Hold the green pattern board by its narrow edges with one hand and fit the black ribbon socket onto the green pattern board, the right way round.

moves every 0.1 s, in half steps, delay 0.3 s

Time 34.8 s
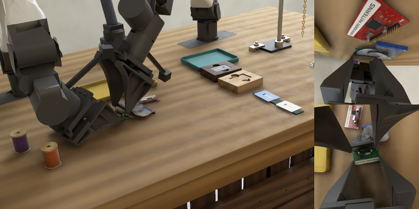C526 R469600442540582541564507424054 L473597446446571454566500425047

L496522501503502492500
L495522496501504492500
R487522495 L493524495500506489500
L492522493
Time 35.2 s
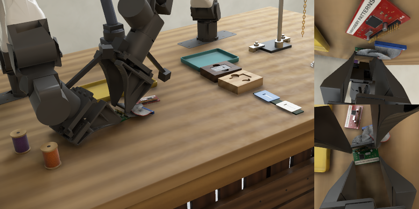C526 R469600442540582541564507424054 L473597446446571454566500425047

L489518494501504492500
L489516494504500495500
hold
hold
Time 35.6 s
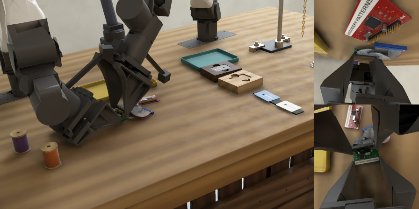C526 R469600442540582541564507423054 L472598445447571454565499424047

L495490496496500501500
L498468495490500503500
L498462495
L496462494
L491462490488502504500
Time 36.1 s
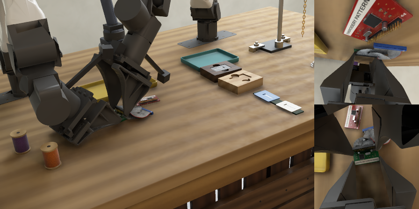C526 R468600442540582541564507423054 L472598445447572454565499424047

L486462486486504508500
hold
hold
hold
L486464486
L488464487487502506500
hold
hold
L494464494490502503500
L499464497495500502500
L500464500
hold
hold
hold
hold
L499460497493500502500
L498456495490500503500
L498454493
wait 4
L496454492
L497450490488500504500
hold
L495450490
L492452486487502506500
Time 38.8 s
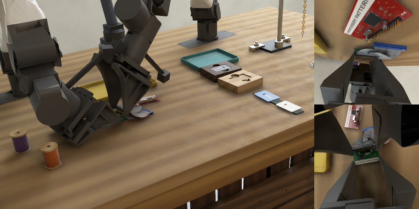C526 R468600442540582541564507423054 L472598445447572454565499424047

L487456484486504508500
L487458483
L487458484486504508500
hold
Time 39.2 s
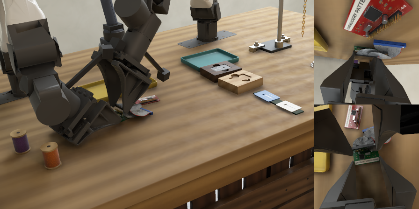C526 R468600442540582541564507423054 L472596445447571454565499424047

L488462487
L489470490
L491476490492502505500
L492478493
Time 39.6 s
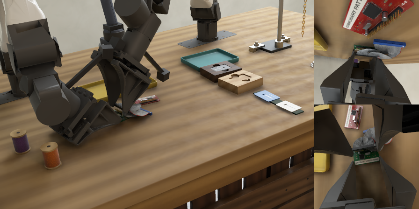C526 R468600442540582541564507423054 L472596444447570453565498424047

hold
hold
hold
L494490504501504503500
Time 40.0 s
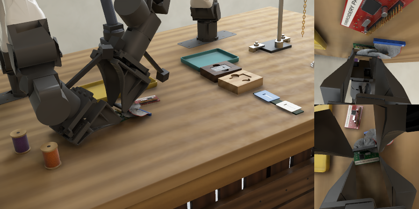C526 R468600442540582541564507423054 L472596444446570452565498424047

L496500511506504502500
L497500514
hold
hold
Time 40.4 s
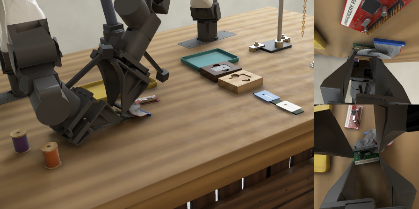C526 R468600442540582541564507423054 L472596443446570452565498424047

L497500509504502501500
L497498508
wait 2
L501502509504502499500
L503502510
L503504510505500498500
hold
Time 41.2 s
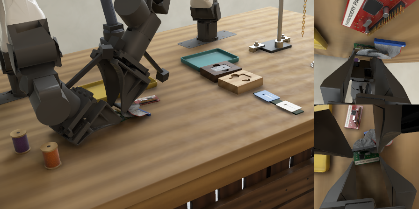C526 R468600442540582541564507423054 L472596444446570453565498424047

L500502506503500499500
L501500504
hold
hold
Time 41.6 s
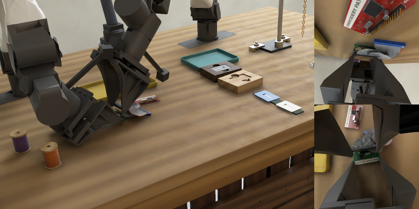C526 R468600442540582541564507423054 L472596444446570453564499424047

L502520505505500498500
L505540508508500495500
L507556511513500494500
L506566513
L506566513513500494500
L506556513513500494500
hold
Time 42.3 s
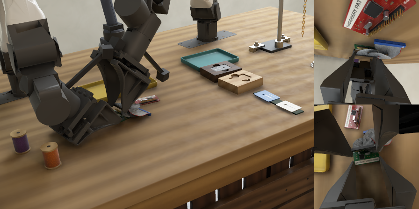C526 R468600442540582541564507423054 L472597444446571454564499424047

hold
L503508503501500498500
L499466497492500504500
L498454495490500503500
L499454496
L505460498494498500500
L511468500495496496500
L513472500
L510474502
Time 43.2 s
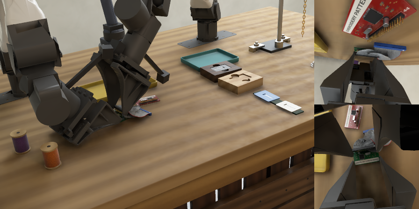C526 R468600442540582541564507423054 L472597444446571454564499424047

L508480501497498497500
L506484502499498497500
L506486502
hold
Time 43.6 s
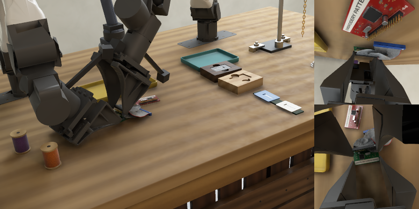C526 R468600442540582541564507423054 L472597444447571453565498424047

hold
L506494506503500499500
L504502512505500498500
L504504512
L504504512
L503502510
L504500508
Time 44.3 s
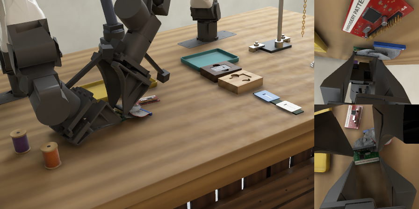C526 R468600442540582541564507423054 L472597444447571454565499424047

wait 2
L504504512505500498500
L503506514507500498500
L503506514
L503506514
L502504511505500498500
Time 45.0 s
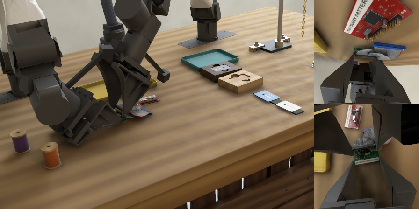C526 R468600442540582541564507423054 L472598445448572454565499424047

hold
hold
L496494501499502502500
L490488492494504504500
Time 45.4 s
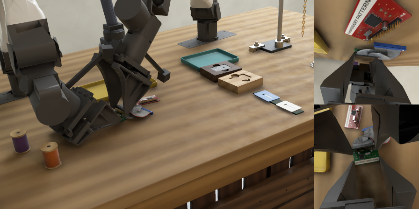C526 R468600442540582541564507423054 L472598445448572455565499424047

L487486489494504506500
L486484486491504507500
hold
hold
hold
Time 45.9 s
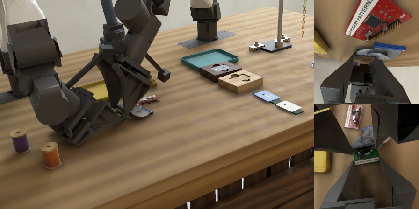C526 R468600442540582541564507423054 L472598446448572455565500424047

L491490495
L493492495497502503500
hold
hold
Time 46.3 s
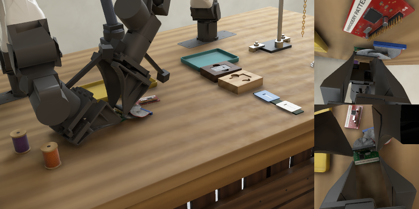C526 R468600442540582541564507423054 L472597445447571454565499424047

L491490495496504505500
L490488492
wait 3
L492490493494502504500
hold
hold
L496510492497500501500
L501526492499498497500
L503530492
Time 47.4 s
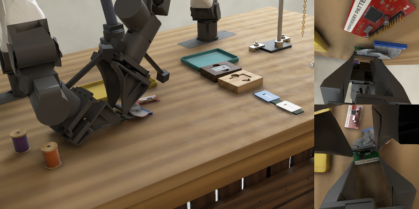C526 R468600442540582541564507423054 L472597444446571454564499424047

hold
L504528495
L503526499
hold
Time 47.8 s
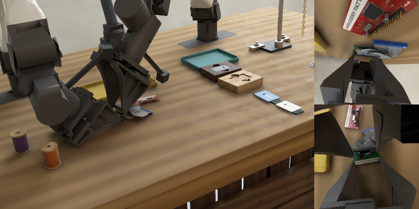C526 R468600442540582541564507423054 L471597444446570453565499424047

hold
L507518505504498495500
L510510512506498494500
L510508512
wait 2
L506504506503498497500
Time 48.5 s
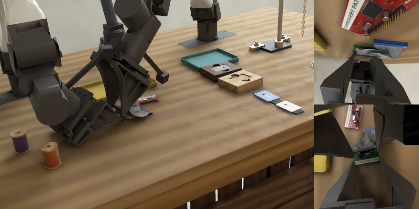C526 R468600442540582541564507423054 L471597444446570453565498424047

hold
hold
L504522508505500498500
L504540512510500497500
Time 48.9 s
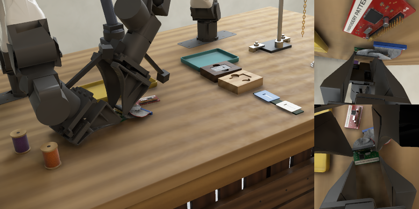C526 R468600442540582541564507423054 L472598445447571454565499424047

L505552515510500495500
L505560517512500496500
L503558514
L503554510510500497500
L502552505508500496500
L502550501505500498500
L499548497
